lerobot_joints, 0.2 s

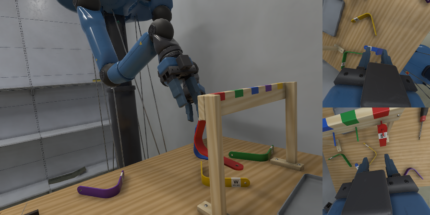R joints -6 17 97 -2 -89 8, 618 -168 1027, 43 0 -90, -4 -100 -2, 48. L joints -24 -2 103 11 -70 -55, 482 -2 940, 40 -37 -84, -91 -28 -31, 34. Torso joints 804. Base. Camera 978 -547 1078, -78 61 -12, 62 78 -9
{"right_j1.pos": -6.1, "right_j2.pos": 16.9, "right_j3.pos": 97.3, "right_j4.pos": -2.4, "right_j5.pos": -89.0, "right_j6.pos": 8.3, "right_grip.pos": 51, "left_j1.pos": -23.5, "left_j2.pos": -2.3, "left_j3.pos": 103.2, "left_j4.pos": 10.8, "left_j5.pos": -69.8, "left_j6.pos": -54.8, "left_grip.pos": 36, "t1.pos": 804.4, "forward.pos": 0.0, "left.pos": 0.0, "turn_left.pos": 0.0}

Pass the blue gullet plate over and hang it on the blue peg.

{"right_j1.pos": -6.1, "right_j2.pos": 16.9, "right_j3.pos": 97.3, "right_j4.pos": -2.4, "right_j5.pos": -89.1, "right_j6.pos": 8.3, "right_grip.pos": 51, "left_j1.pos": -19.3, "left_j2.pos": 1.6, "left_j3.pos": 100.0, "left_j4.pos": 16.4, "left_j5.pos": -78.2, "left_j6.pos": -56.7, "left_grip.pos": 36, "t1.pos": 804.4, "forward.pos": -0.1, "left.pos": 0.1, "turn_left.pos": 0.0}
